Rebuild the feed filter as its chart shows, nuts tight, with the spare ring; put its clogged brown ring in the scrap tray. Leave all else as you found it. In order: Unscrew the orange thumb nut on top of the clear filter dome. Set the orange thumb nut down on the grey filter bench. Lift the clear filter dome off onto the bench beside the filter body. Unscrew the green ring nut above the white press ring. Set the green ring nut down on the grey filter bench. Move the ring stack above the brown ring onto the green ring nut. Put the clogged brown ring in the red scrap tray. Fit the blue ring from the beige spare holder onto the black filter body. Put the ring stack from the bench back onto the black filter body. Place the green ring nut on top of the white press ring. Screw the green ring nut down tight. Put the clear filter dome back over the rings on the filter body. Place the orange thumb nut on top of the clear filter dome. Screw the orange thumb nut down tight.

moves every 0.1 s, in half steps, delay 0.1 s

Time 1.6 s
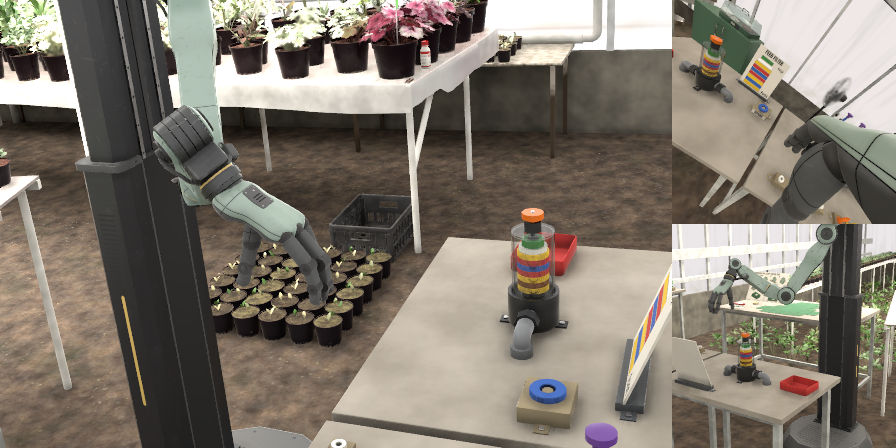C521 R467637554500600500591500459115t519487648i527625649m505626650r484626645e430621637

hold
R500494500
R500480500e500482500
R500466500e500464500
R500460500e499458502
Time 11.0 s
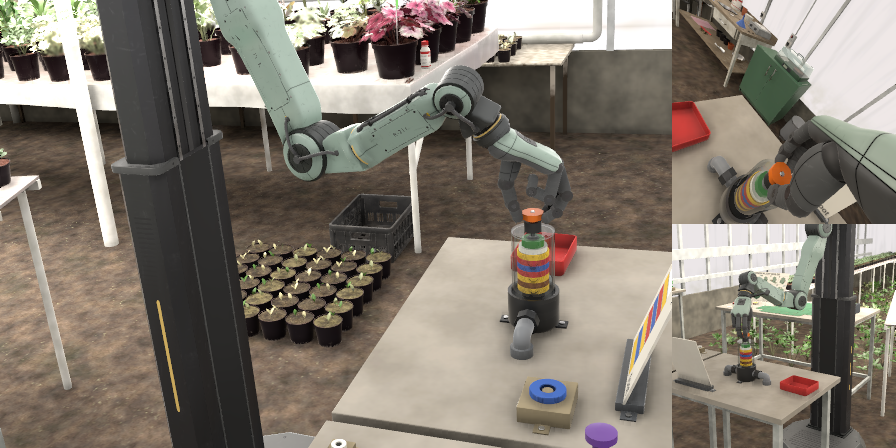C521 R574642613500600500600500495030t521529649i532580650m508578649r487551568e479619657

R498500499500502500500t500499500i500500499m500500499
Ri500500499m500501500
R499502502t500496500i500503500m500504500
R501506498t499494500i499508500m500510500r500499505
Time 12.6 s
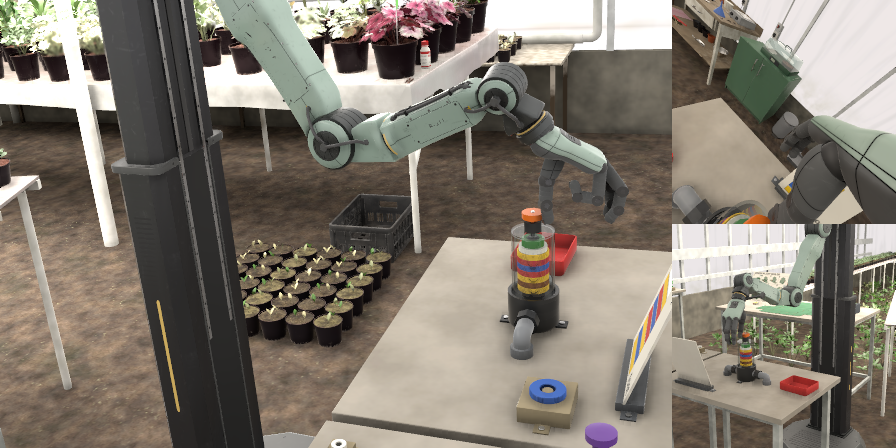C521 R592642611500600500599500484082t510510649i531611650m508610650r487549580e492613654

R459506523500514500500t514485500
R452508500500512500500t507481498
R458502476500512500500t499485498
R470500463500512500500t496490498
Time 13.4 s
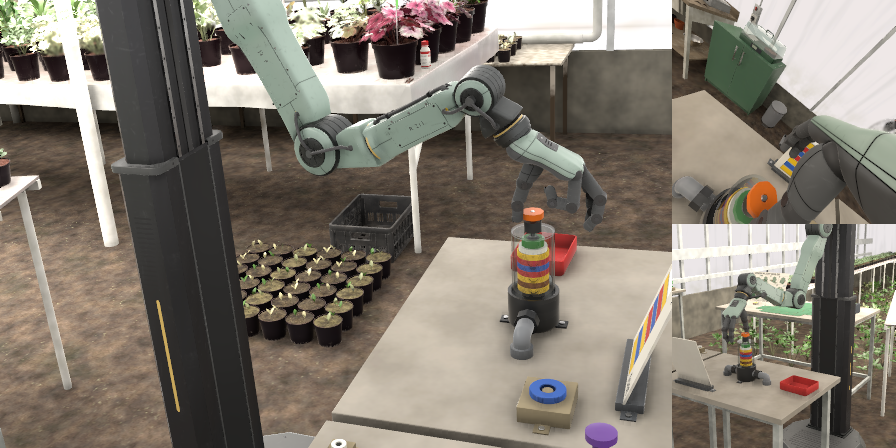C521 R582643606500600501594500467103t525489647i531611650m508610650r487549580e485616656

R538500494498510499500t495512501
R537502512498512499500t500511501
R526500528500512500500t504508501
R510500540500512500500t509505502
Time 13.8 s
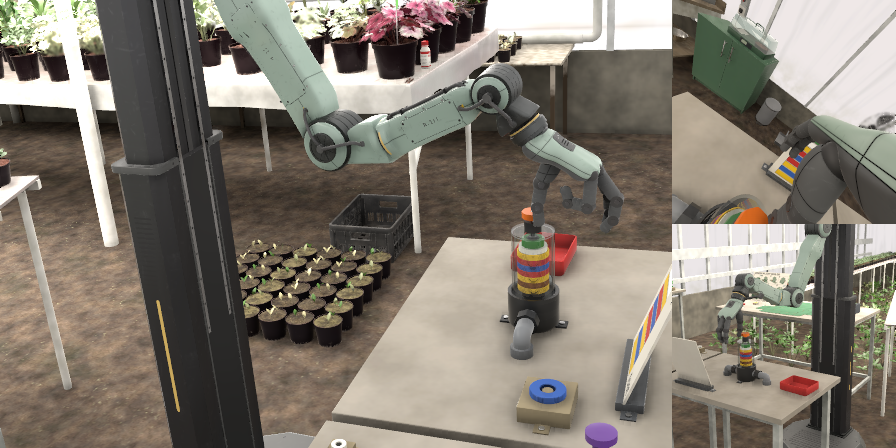C521 R589643604500600500592500460089t510502647i531611650m508610650r487549580e490614655

R493502542498512499500t512499502
R474504534500514500500t513492501
R459506516500514500500t509486500
R453508499500512500500t503482499
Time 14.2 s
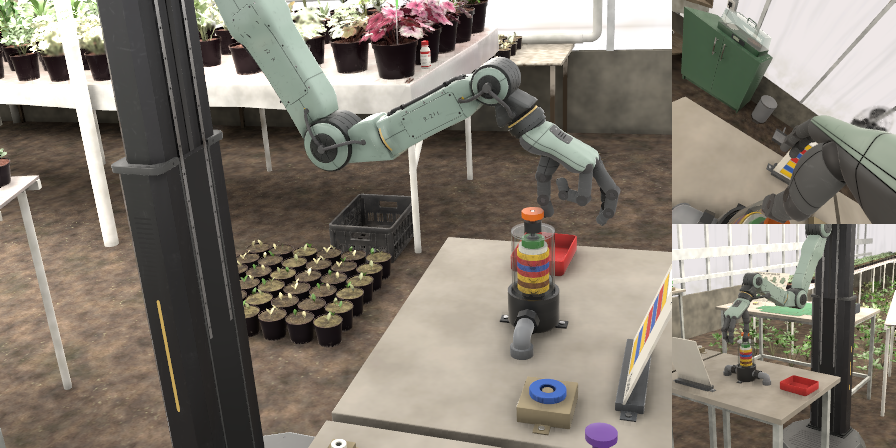C521 R588642611500600500588500453077t525514650i531611650m508610650r487549580e489615659

R455506477500510500500t496483498
R464504462500510500500t494488498
R481502453500510500500t492494499
R500500454500510500500t491501500
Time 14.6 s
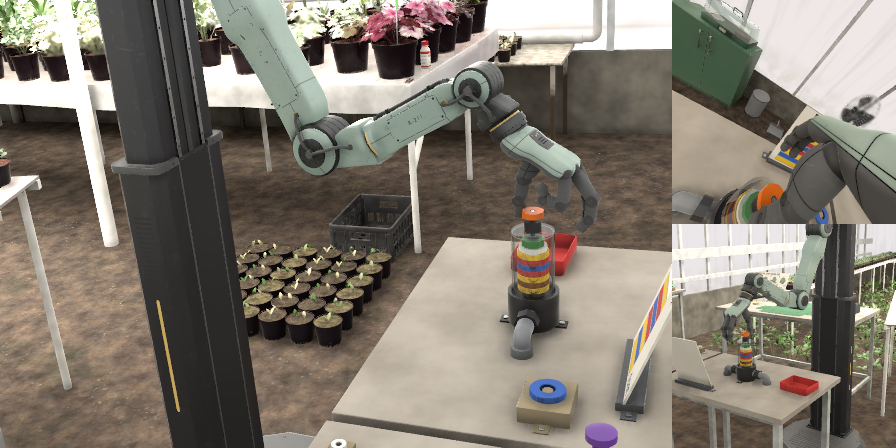C521 R580643607500600501584500445100t529491647i531611650m508610650r487549580e484618660

R520500465498510499500t490506501
R532500479498510499500t492510501
R536500497500510500500t498511501
R534500512500510500500t503510501
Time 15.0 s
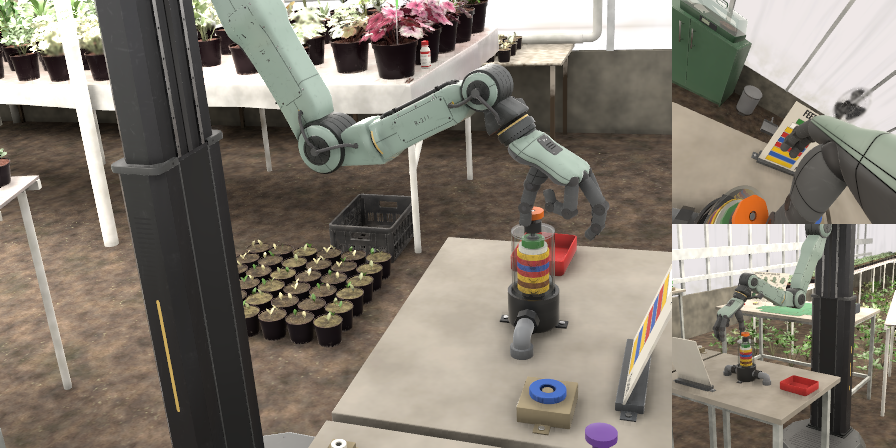C521 R584643600500600501580500440097t512495647i531611650m508610650r487549580e487616657

R523500529498512499500t508508502
R510500540498512499500t512503502
R492502543500512500500t513496501
R475504536500514500500t513488500
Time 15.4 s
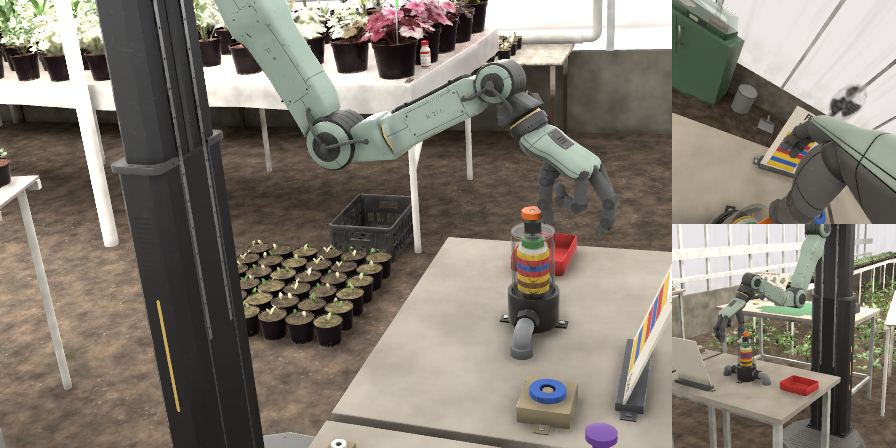C521 R588642604501600500576500434075t514517649i531611650m508610650r487549580e491614658

R459506520499514502500t508481500
R450506499499512502500t501479499
R454502479500510500500t495484498
R463502463500510500500t493490498
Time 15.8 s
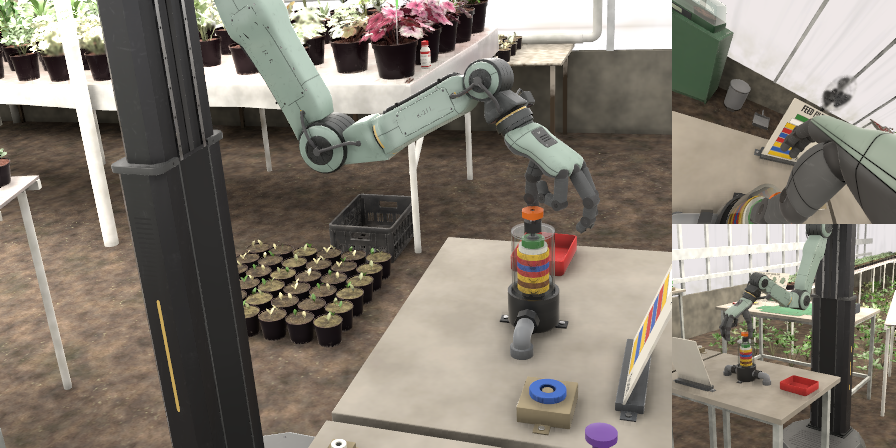C521 R581643608500600500569500428093t531498649i531611650m508610650r487549580e487617662

R480502454500510500500t492498499
R499500456500510500500t491504501
R518498464500510500500t491509501
R532500479500510500500t496512501
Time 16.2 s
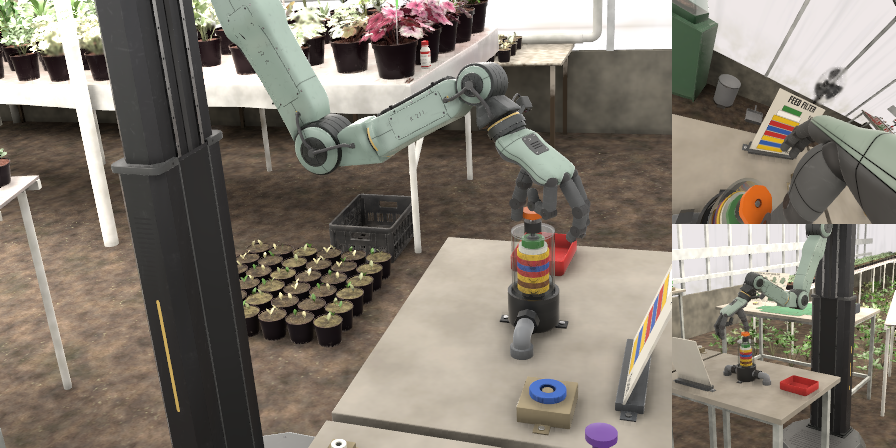C521 R578643600500600501563500423103t518489647i531611650m508610650r487549580e485617660

R538500498498512499500t501512501
R535500515498512499500t506509502
R522500531500512500500t511504502
R509502542500512500500t512498501
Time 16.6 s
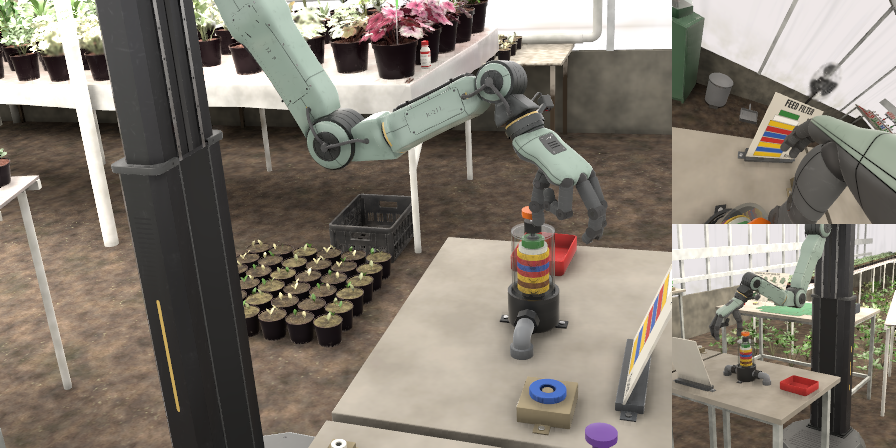C521 R585642598500600501558500418082t509509648i531611650m508610650r487549580e491614658

R492504543498512499500t513490501
R472506537499514502500t509484500
R456506517499512502500t502481499
R451502498500510500500t496485498
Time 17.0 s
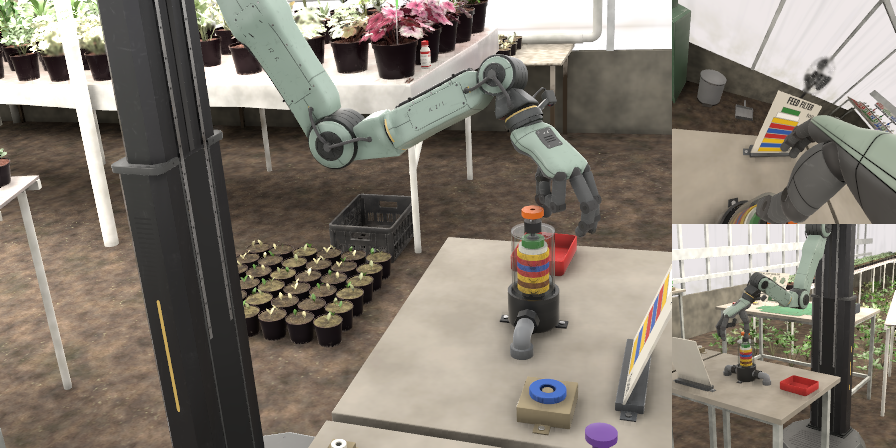C521 R583642606500600500550500414086t528506649i531611650m508610650r487549580e491615662

R454500479500510500500t494492499
R467502465500512500500t493499500
R484500459500512500500t493504500
R501500462500510500500t496508501
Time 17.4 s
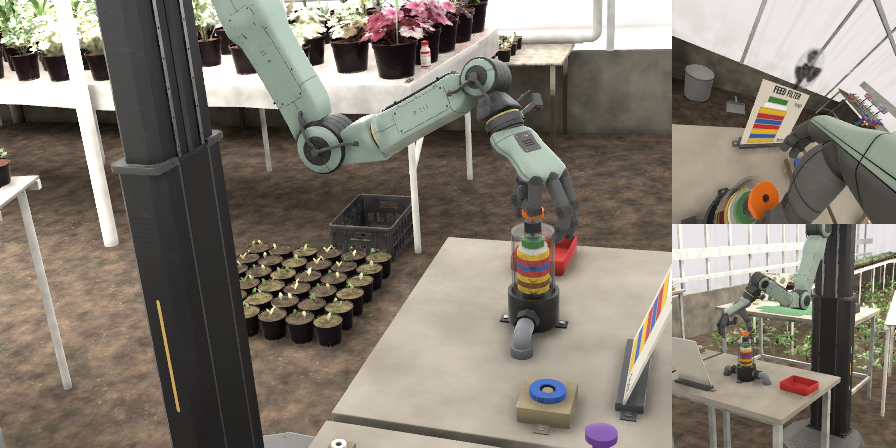C521 R574642602500600500543500410101t520491647i531611650m508610650r487549580e486618663

R520500472500510500500t501509501
R530500483500512500500t504508501
R534500501498512499500t507506501
R531502518497512501500t509502501
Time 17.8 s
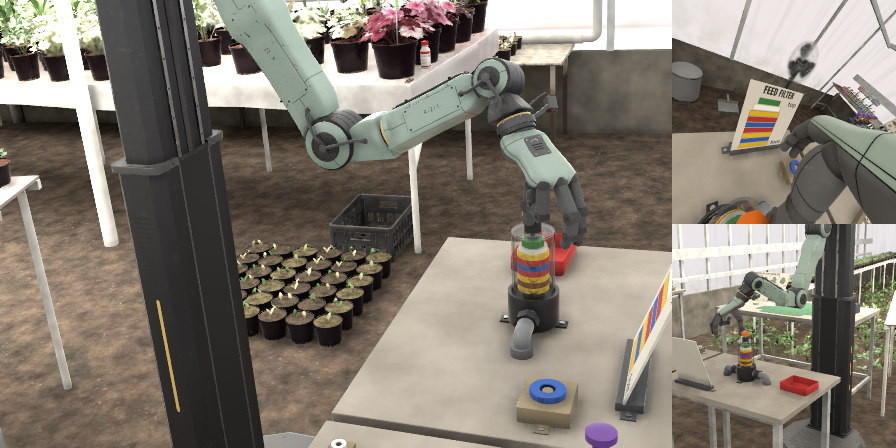C521 R578642595500600501536501407088t513504648i531611650m508610650r487549580e490615659

R521502532499512502500t508496500
R508502539500510500500t505492500
R503502540498506499500t501490499
R503500536t497492499
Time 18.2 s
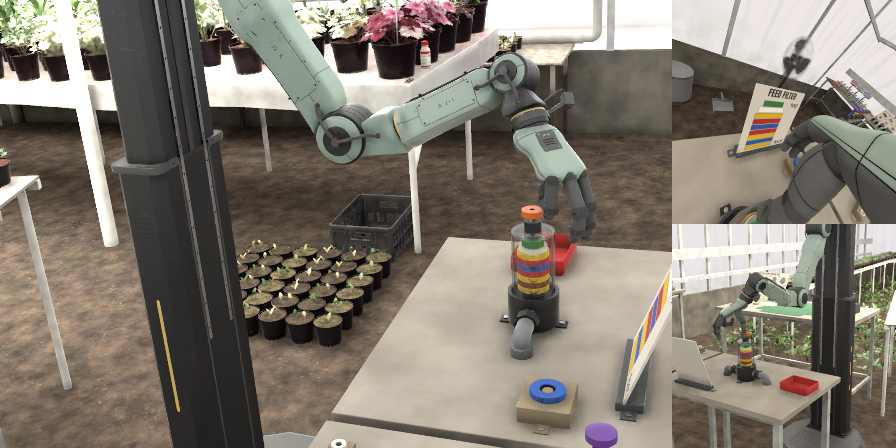C521 R583642602500600500530501404088t524504649i531611650m508610650r487549580e495613661

R503498523t496498500
Rt496501500
hold
hold
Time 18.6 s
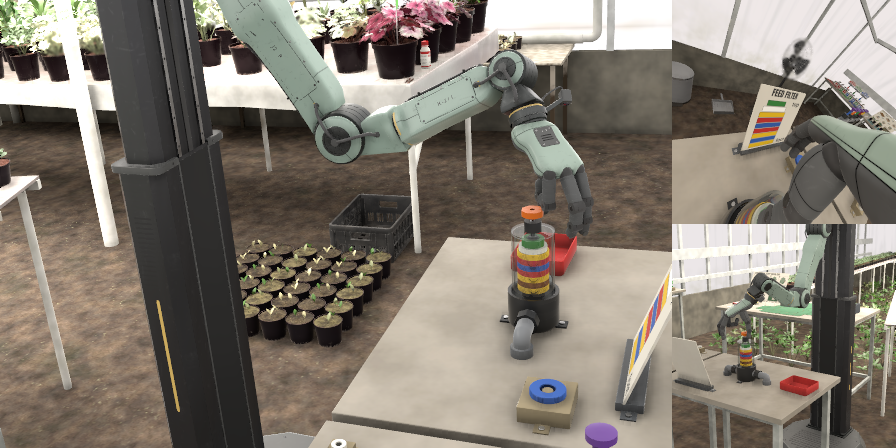C521 R583642606500600500529500404091t520500648i531611650m508610650r487549580e495614663

R487496515t500503500i500498500m500498500
R471494532t500506500i500495500m500495500
R454496536t500509500i500491500m500491500
R449498533t500510500i500490500m500490500
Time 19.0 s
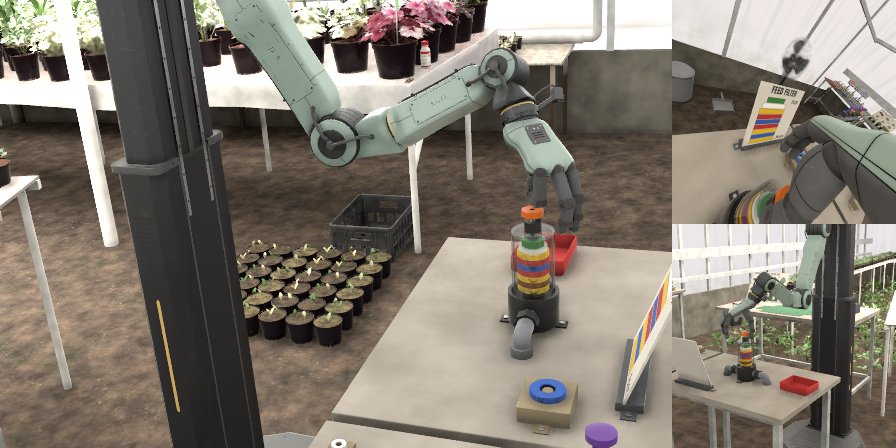C521 R579642610500600500529499404083t520505648i531607650m508607650r487549580e492616665

R467500518t500511500i500490500m500489500
R489500503t500511500i500490500m500489500
Rt500511500i500489500m500489500
Rt500509500i500489500m500489500
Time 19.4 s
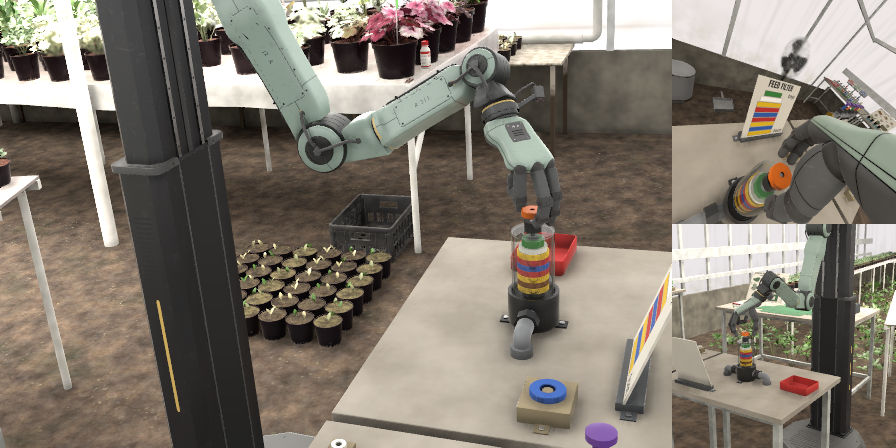C521 R573641613501600500529499404056t520519648i531594650m508593650r487549580e486619668

Rt500509500i500489500m500490500
R499500502t500509500i500490500
Rt499509500i500495500m500495500
Rt500500499i500499500m500499500
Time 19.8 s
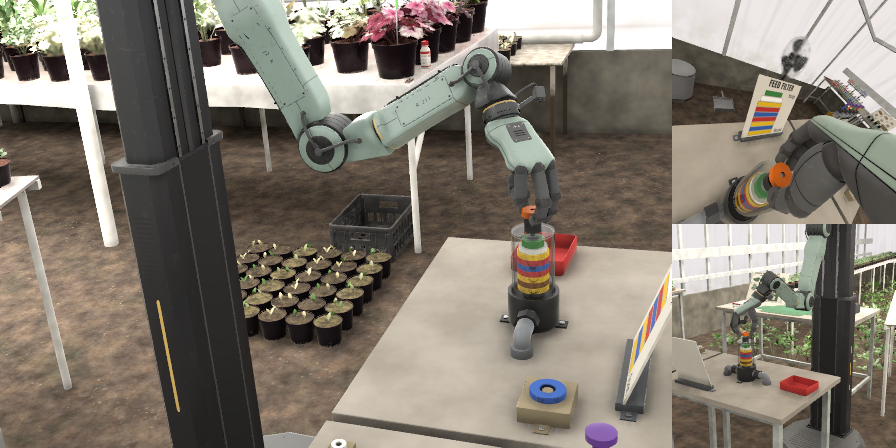C521 R573642614500600500529500404034t520528649i531580650m508581650r487549580e486619668

R501500498t501508497i499495498m500496498r500500498
Rt502519495i498490497m499492497r500500496
R501496498t503526493i498488497m499489496
R500492500500496500500t503527492i498488496r500500497
